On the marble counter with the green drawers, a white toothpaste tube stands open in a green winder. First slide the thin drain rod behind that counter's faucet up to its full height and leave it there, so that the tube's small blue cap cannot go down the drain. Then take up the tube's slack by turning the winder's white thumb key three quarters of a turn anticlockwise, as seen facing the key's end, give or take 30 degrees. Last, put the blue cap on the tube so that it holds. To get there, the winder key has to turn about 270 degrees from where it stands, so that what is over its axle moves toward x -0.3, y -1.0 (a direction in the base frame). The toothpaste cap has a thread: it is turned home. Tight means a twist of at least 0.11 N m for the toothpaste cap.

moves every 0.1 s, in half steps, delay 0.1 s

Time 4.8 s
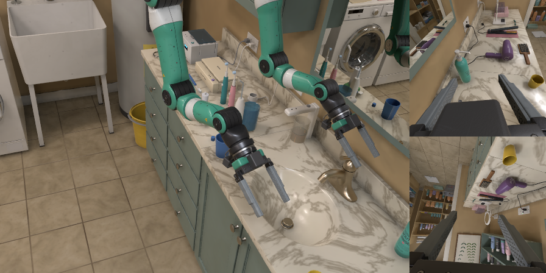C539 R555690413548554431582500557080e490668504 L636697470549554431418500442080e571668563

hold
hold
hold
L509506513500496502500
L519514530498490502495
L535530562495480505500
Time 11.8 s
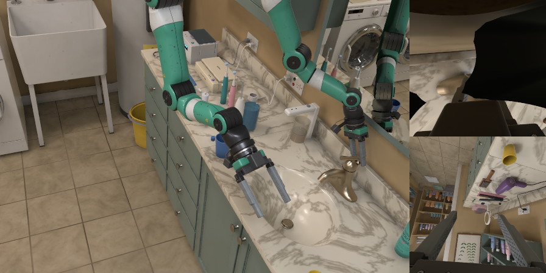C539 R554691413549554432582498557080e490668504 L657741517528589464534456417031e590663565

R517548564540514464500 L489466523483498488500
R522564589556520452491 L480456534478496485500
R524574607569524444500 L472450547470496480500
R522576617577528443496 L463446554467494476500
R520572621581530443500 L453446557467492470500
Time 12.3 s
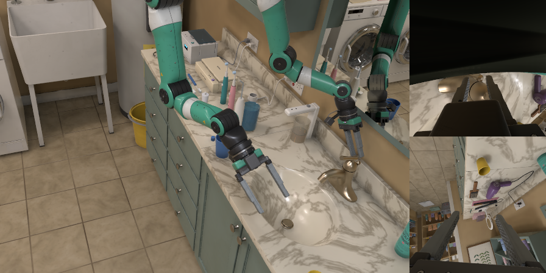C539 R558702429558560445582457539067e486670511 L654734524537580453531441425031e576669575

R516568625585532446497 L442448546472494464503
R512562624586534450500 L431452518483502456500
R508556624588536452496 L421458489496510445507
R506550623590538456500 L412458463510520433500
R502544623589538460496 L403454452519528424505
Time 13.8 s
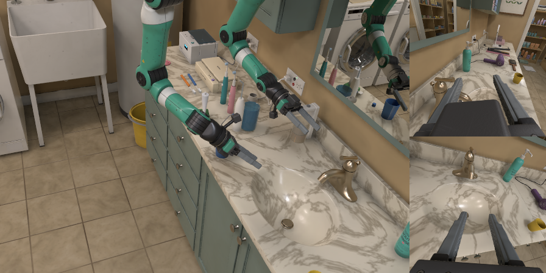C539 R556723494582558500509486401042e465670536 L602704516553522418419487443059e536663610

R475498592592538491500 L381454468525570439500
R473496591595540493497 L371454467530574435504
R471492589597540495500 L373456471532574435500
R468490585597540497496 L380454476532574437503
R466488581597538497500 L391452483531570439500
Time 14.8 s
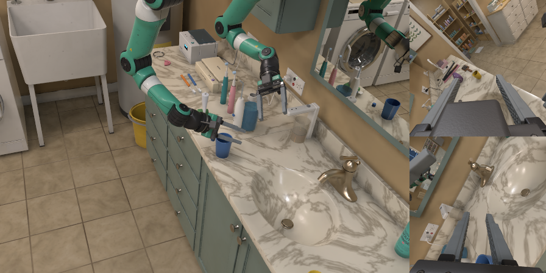C539 R546720522589543517470581450031e451664547 L565686509496535407420555524070e532659616

hold
hold
hold
hold
B499500501
B494502508
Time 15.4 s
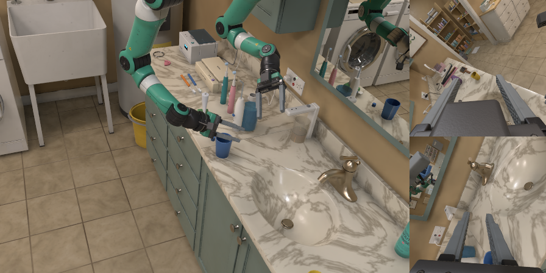C539 R545719523589542518470584454031e451664548 L564686509495536407422557527070e533659616

B485504518
B474506531
B464507543
B455509554
R500500502 L500500502 B448510563
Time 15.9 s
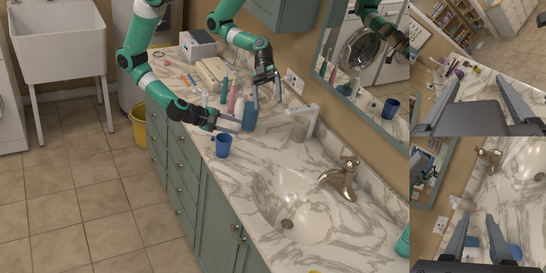C539 R543719540586542528475583451031e446664553 L563686528506536407420557517070e519659631

B442511570
B437512576
B433512581
B431512583
B431512583
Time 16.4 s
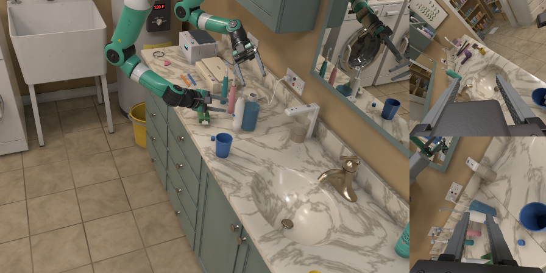C539 R532719573577542548488583446031e436664561 L554686566528536411418557498070e491659652

B433512581
B436512578
B440511573
B446510566
B453509557
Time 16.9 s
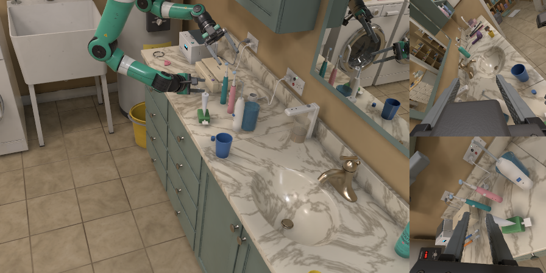C539 R507719608559542569504583445031e418664568 L531686607553536423422557473070e440659673

B461508546
B471506535
B481504524
B491502512
hold
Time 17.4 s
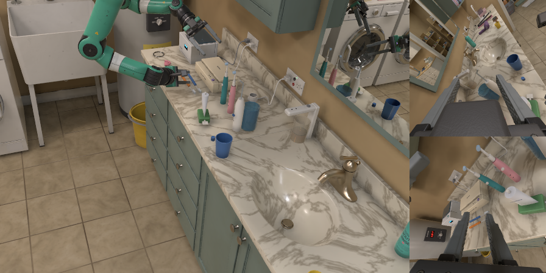C539 R495719619551542575510583446031e411664569 L518686621562536430426557465070e421659676

hold
hold
hold
L500518500502502506500
L501542502506504511500
L503586503510508522500
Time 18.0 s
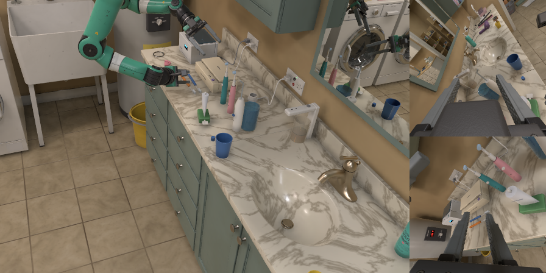C539 R496719618551542575510583446031e411664570 L519686621561537430426557465070e422659676

L501624507515510534500
L497654515519514546500
L490670523522516556500
L482674535523518566500
L474670541522518572500
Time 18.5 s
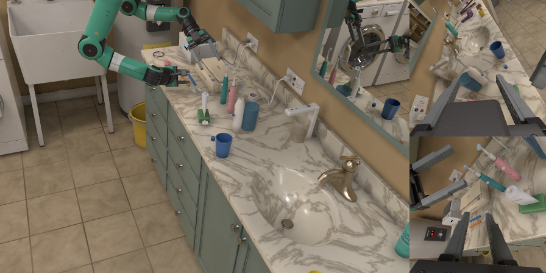C539 R496719618551542575510583446031e411664569 L519708622546554430413542475070e431665671

L472658538517516569500
L475646523513512561500
L483634498510508544500
L490622475
L494598467
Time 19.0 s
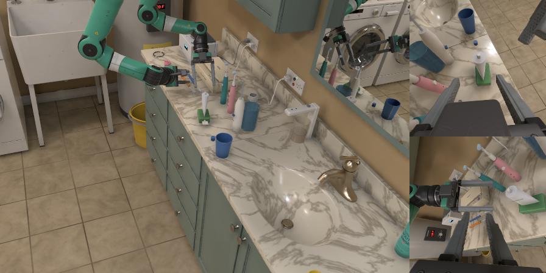C539 R496719618551542575510583446031e411664570 L515738628513574434401505487070e451671668

L495574471504502505500
L496544483
hold
hold
hold
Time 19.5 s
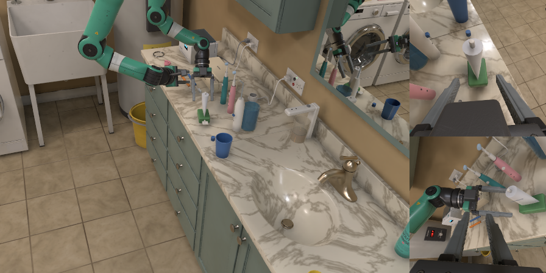C539 R496719618551542575510583446031e411664570 L514752623507576435401500488070e459672669

hold
hold
L502508496
L502518490
L505534481
L506550472500500500497
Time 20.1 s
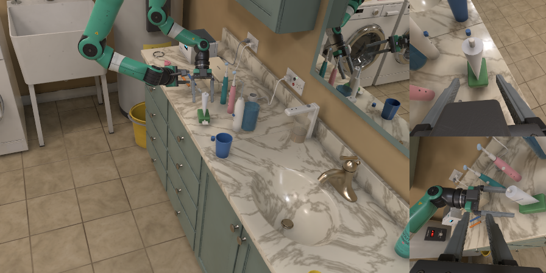C539 R496719618551542575510583446031e411664570 L514754622508576435401500488070e460672669

L508558465
L507560464
L505552468
L503542475
L502530480
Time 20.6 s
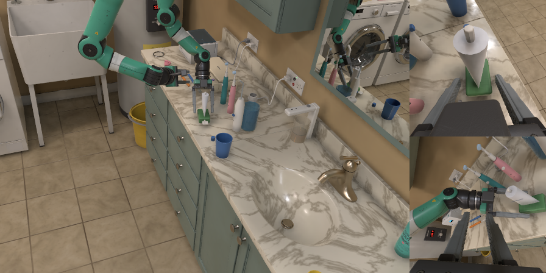C539 R496719618551542575510583446031e411664569 L515764616508575435401500488067e471672667

L501520486
L501512492
hold
hold
L500500500501500502460
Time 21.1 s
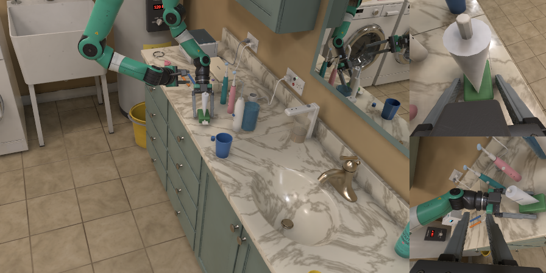C539 R496719618551542575510583446031e411664570 L515767613508576435401500488067e478671664

L500500500501500502460
L500500500500500500460
hold
L500500500500500500460
L500500500500500500490
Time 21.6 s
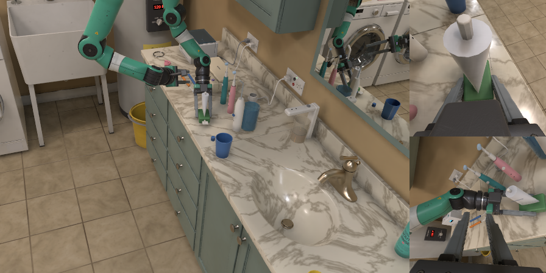C539 R496719618551542575510583446031e411664570 L516768613507576435401500488049e478671664

L500498500500500500490
L500490500500500500490
L502478499
L503458500497502497500
L504442505495506497500
L504434515488514494500
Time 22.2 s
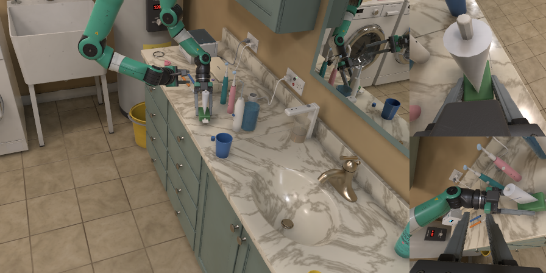C539 R496719618551542575510583446031e411664570 L516764613507576435401500489049e474671665

L503436523482522491500
L501442530476530489500
L496450534473536486500
L493452539472540487500
L487452541470540485500
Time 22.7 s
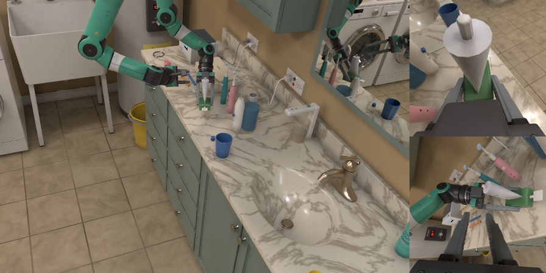C539 R496719618551542575510584446031e411664570 L516753618500567426400506505049e470672668

L485450545469540487500
L479446548469538487500
L479442553467538485500
L478438556467536485500
L480438558466534484500
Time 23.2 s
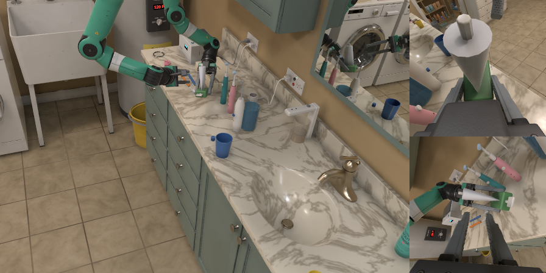C539 R496719618551542575510584446031e411664570 L512742628484550415406520529049e479670672

L483438555466530484500
L486448547473524486500
L490460536480516488500
L494476521488510492500
hold
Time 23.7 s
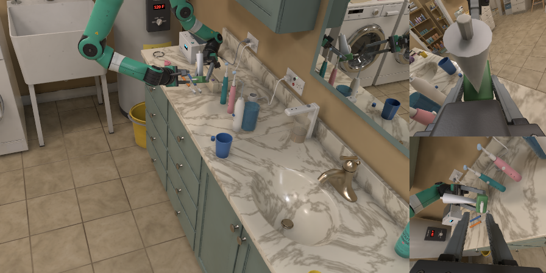C539 R496719619551542575510583446031e411664570 L510733636476537410414535538049e486668678

hold
hold
hold
R506504508
R514510517500500500497
R524518532
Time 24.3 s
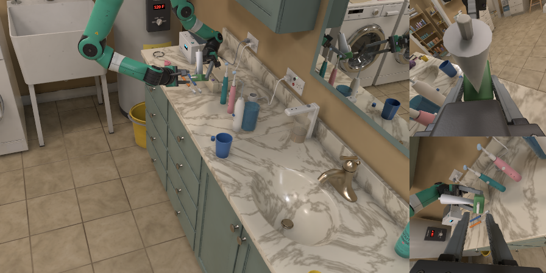C539 R496720619551542575510583446031e411664569 L509732637475536410415536538049e486668678

R530526543500498500500
R533528548500498500496
R532526546500500500494
R526520538
R517514527
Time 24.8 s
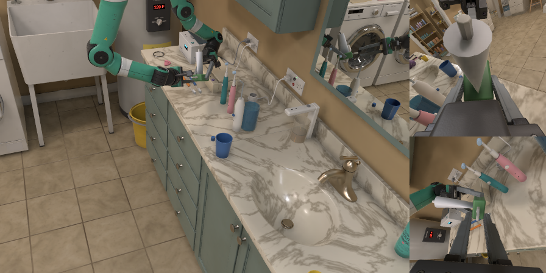C539 R502724627551542575511584446022e422668562 L509732637475536410415536538049e486668678

R511508517
hold
R503502503
R500502500500500500478
hold
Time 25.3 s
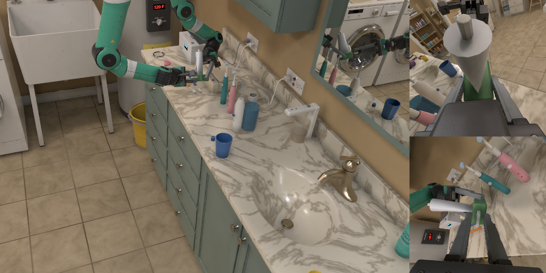C539 R504726629551542575511584446022e424669561 L509732637475536410415536538049e486668678

R500500500
hold
R500500500499498498500
R500500500489490483500
R500500500477480465500
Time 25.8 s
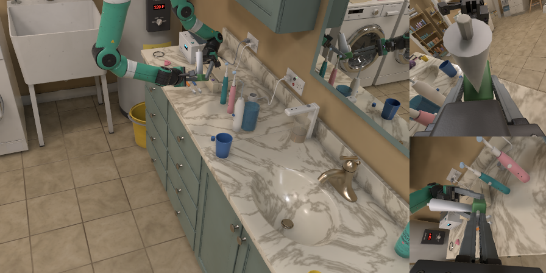C539 R503726629551542575511583446005e424669561 L509732637475536410415536538049e486668678

R500500500457464437500
R500500500441452414500
R500500500431442399500
R500500500426438390500
R500500500424436387500
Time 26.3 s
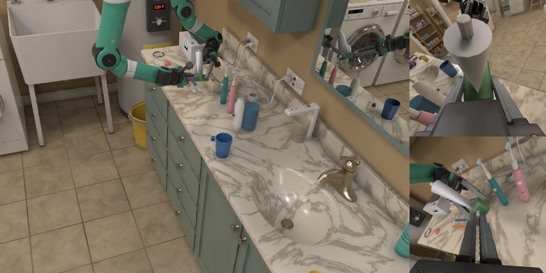C539 R504726629551542575552555434005e424669561 L509732637475536410415536538049e486668678

R500500500423436385500
R500500500423436385500
R500500500423436385500
R500500500423436385500
R500500500423436385500
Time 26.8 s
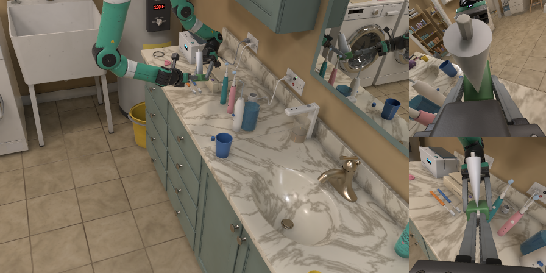C539 R503726629551542575585462464005e424669561 L509732637475536410415536538049e486668678

R500500500423436385500 L501500502500500503500
R500500500423436385500
R500500500423436385500
R500498500423436385500 L500498500
R500498500423436385500
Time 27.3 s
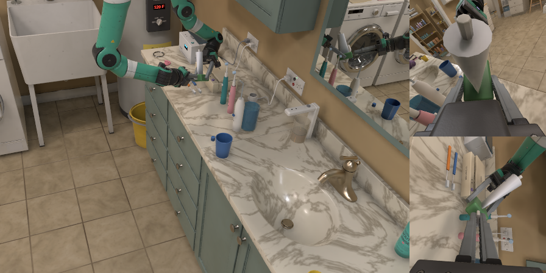C539 R504726629551542575544412520005e424669561 L510732637475536410415535538049e487668678

R500498500423436385500
R500500500423436385500
R500500500423436385500
R500500500425436385500
R500500500425436385500
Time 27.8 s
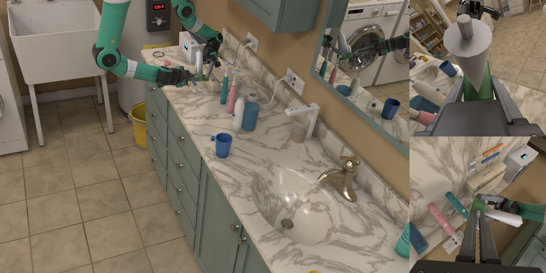C539 R503726629550543575462433564005e424669561 L510732637475536410415535538049e487668678

R500500500424436384500
R500498500425438388500
R500498500435446401500
R500498500447456419500
R500498500466470448500
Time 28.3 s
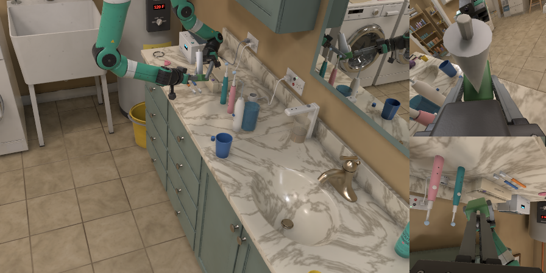C539 R503726629550543575415512551005e424669561 L509732637475536410415535538049e486668678

R500498500482484471500
hold
hold
hold
hold
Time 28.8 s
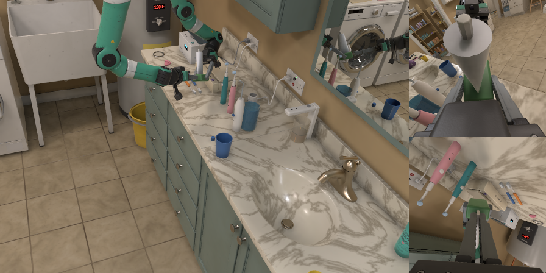C539 R504726629551543575415538536005e424669561 L510732637475536410415535538049e486668678

R500498500502500499517
hold
hold
hold
hold
R495496494
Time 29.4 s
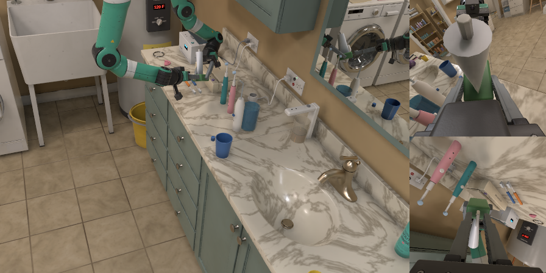C539 R503726629551542575415538536022e424669561 L510732637475536410414535538049e487668678

R490492485497498500500
R485490469491496495500 L502504499502498499500
R486494454484494490503 L503510495503496497500
R494508448469488481500 L509524485511490494500
R508526447457482473504 L515540475519482492500
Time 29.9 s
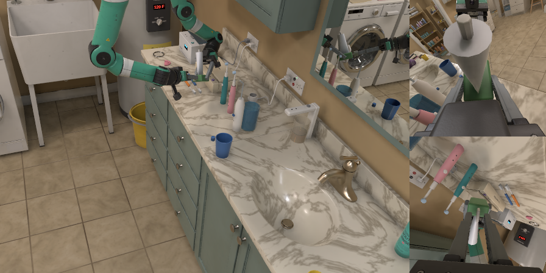C539 R501725625550544574415542533025e420668562 L510733636476537410414535537049e486668678

R521546450444474468500 L525558467528470487500
R528562449436468469500 L528568465535462482500
R533572448432464473500 L529568472538456480500
R534576444431460476504 L525562483539452479500
R536578440430458480500 L522550498539450479500
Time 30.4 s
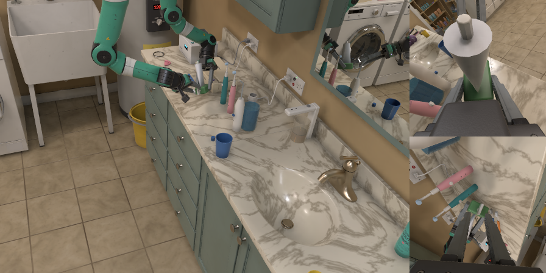C539 R506735614547562562424565493031e424669568 L514746630501557418411537525049e470672670

R538578436429458483500 L517542515539450479500
R542574430429458485500 L512532531539450479500
R543568426430456487504 L508524545539450479500
R547560421430456490500 L505516560538450480500
R547552415430454490503 L502508573536450478500
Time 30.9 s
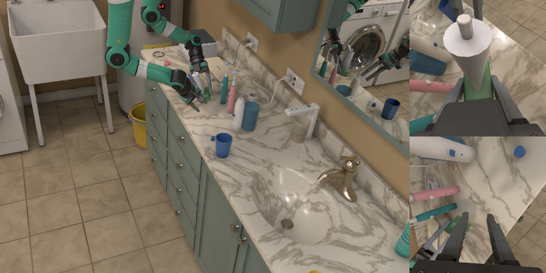C539 R513748603540580544438559448035e433671569 L517752634530573438411544509049e452671667

R548542410430454490500 L499504585536450478500
R549534404431454491500 L496498593536450478500
R547524403432456493500 L494496597534452478500
R544516405438458493500 L494494595529454479500
R534508421449466495500 L493494577522464482500
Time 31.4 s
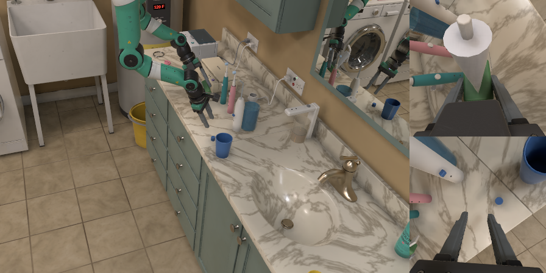C539 R523756584536592514465527410038e446672570 L516753652557577472418557491049e434666666

R522502441463476496503 L495494558516472487500
R512500464477486498500 L498496535509484492500
hold
hold
hold
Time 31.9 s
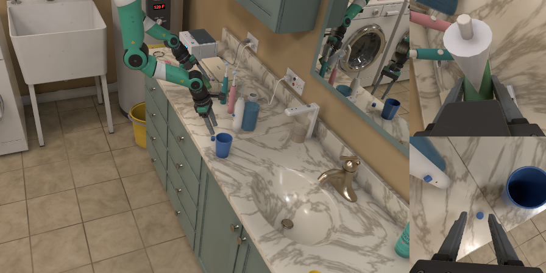C539 R526756576537593503476513404041e449672571 L516752659564575485423562485049e431665667

hold
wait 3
R501510502499500506500
R501522502499500511496
R501538502498500523500
R500550500498502532496
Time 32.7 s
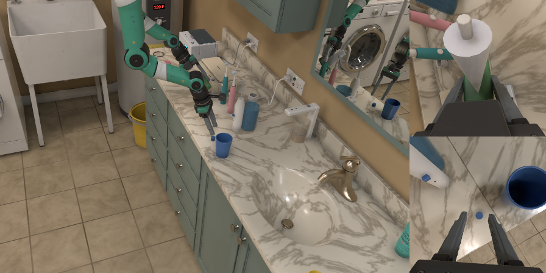C539 R526758576534594503476511404037e453672571 L516752660564575485423562485049e430665667

R500554500497502541500
R502550499497502541500
R500538500497500538500
R499528498498500532500
R496516498497500525500
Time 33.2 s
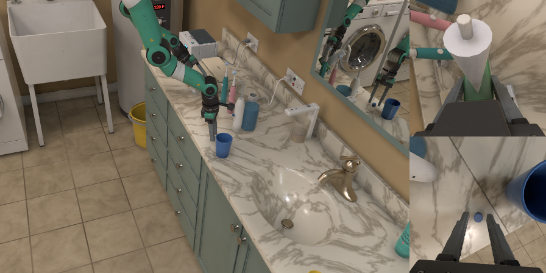C539 R526768576511599501473504404034e476666573 L516752660564575485423562485049e430665667

R494508499499500518497
R494502499
R496500501499500506500
hold
R498500501498500501469
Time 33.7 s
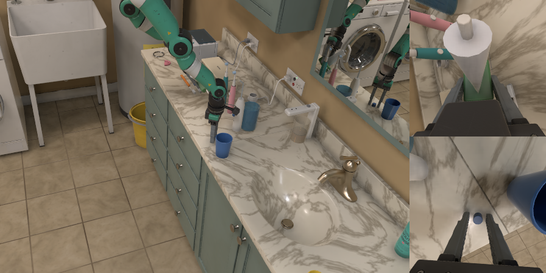C539 R526769576501600500473501404031e488659573 L516752659564575485423562485049e430665667

R500500500
R500500500500500500500
hold
hold
R502500499500500497500
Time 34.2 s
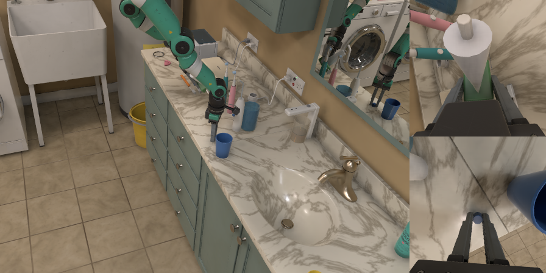C539 R526769576501600500473500404017e489659574 L516752660564575485423562485049e431665667

R503500500501500492500
R504496499502500483500
R503488500501500476500
R500474500502500468500
R498458501503500462500
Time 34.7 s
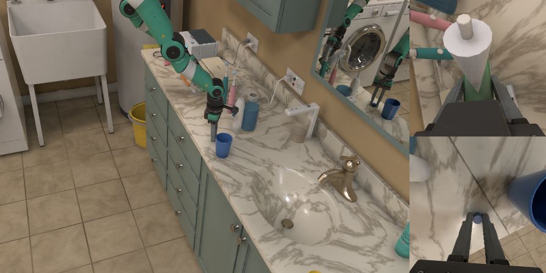C539 R526769576507600500473502404017e479664573 L516752660564575485423562485049e431665667

R495444507503496459500
R495434517503492459500
R496434537501482463500
R497438559499472467500
R494446582497462471500
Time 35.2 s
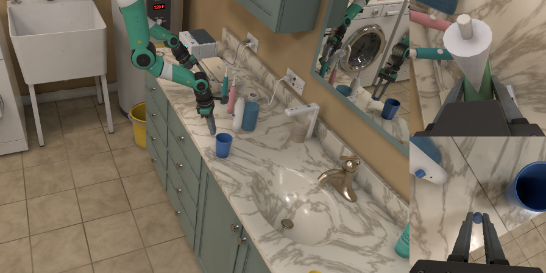C539 R526759578531595502478510403017e453672571 L516752659564575485423562485049e431665667

R490450596497456477500
R483452603498454478500
R477452606496452480500
R471450604498452478500
R465450603499450480500
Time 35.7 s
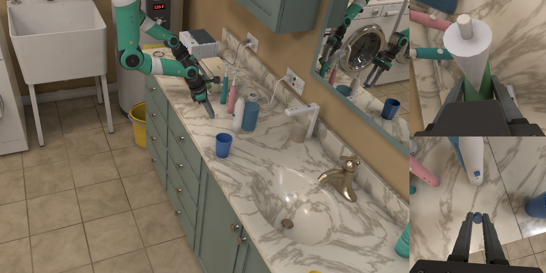C539 R524749595544589510506509401017e443672569 L516752660564575485423562485049e431665667

R459446602499450480500
R454444602502450480500
R447442600502450480500
R439442596502450480500
R433440592504450479500
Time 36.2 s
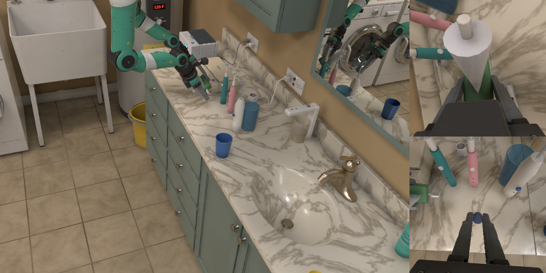C539 R516739614550583524538505407017e437672564 L516752660564575485423562485049e431665667

R428438589505450481500
R424436584508452481500
R423438580508454481500
R434450571507460484500
R449466561507468487500
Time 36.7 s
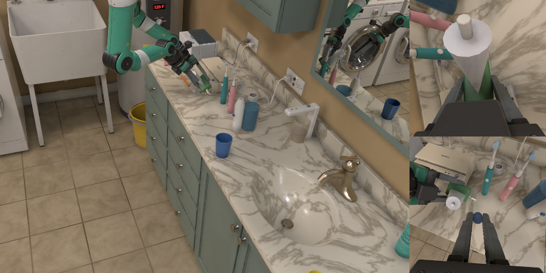C539 R503727630550575542565500424017e435670557 L516752660564575485423562485049e431665667

R472486545505478493500
R490500532
hold
R502504509
hold
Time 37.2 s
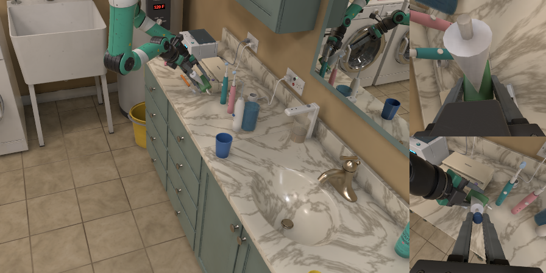C539 R497724639547571552575498434017e437670556 L516752660564575485423562485049e431665667

hold
hold
R503506503
R506512508
R511520514
R515526516
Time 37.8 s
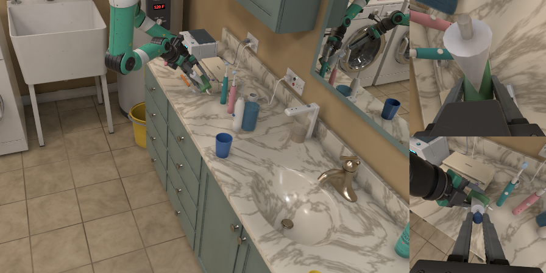C539 R498725640547571552575498434017e437671557 L516752660564575485423562485049e431665667

R517528517
R515524516
R513518513
R508512509501502502500
R505508506512516511500
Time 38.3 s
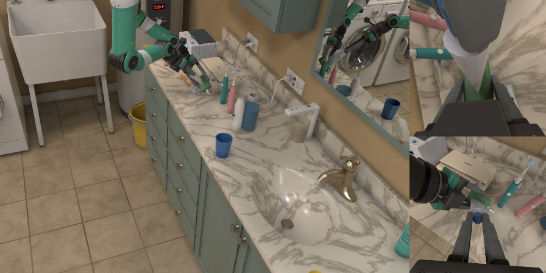C539 R500729643547571552575498434017e439671560 L516752660564575485423562485049e431665667

R503504503523534525500
R503504503541560544500
R501504504556584563500
R501502504568600574500
R501502504573608580500
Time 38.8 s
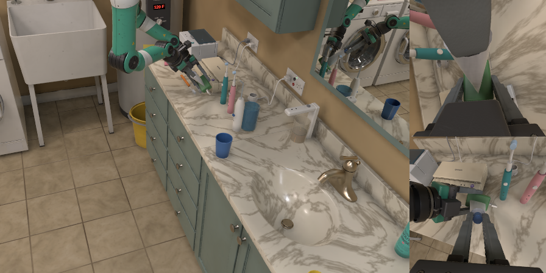C539 R500730643548571552549528417017e439671561 L516752659564575485423562485049e431665667

R501502504574610582500
R501502504575610583500
R501502504575612583500
R501502504575612583500
R501502504575612583500
